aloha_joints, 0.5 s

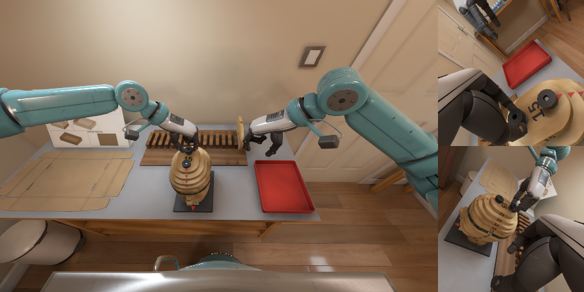R joints 64 46 -49 123 82 -79 -2, 400 -115 292, 0 0 -100, 35 94 0, 27, tips 15 18 124, 15 76 126, 6 44 74. L joints 98 45 -100 105 109 -49 -31, 447 104 242, 0 0 -100, -12 99 0, 10, tips 16 -29 124, 15 -65 125, 6 -44 70. Torso joints 367. Base. Head 0 49. Camera 127 0 621, 66 0 -75, 0 -100 0
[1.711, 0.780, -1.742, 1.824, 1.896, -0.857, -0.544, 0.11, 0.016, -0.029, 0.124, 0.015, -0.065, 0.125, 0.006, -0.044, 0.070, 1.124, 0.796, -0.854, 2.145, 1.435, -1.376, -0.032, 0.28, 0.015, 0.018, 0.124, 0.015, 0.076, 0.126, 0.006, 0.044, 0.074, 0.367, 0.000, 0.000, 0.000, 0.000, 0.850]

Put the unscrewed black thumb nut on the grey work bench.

[1.818, 0.797, -1.870, 2.130, 1.098, -0.877, 0.843, 0.00, 0.017, -0.044, 0.119, 0.017, -0.049, 0.120, 0.006, -0.044, 0.065, 1.121, 0.797, -0.855, 2.146, 1.433, -1.374, -0.032, 0.28, 0.015, 0.018, 0.124, 0.015, 0.075, 0.126, 0.006, 0.044, 0.074, 0.368, 0.000, 0.000, 0.000, 0.000, 0.850]
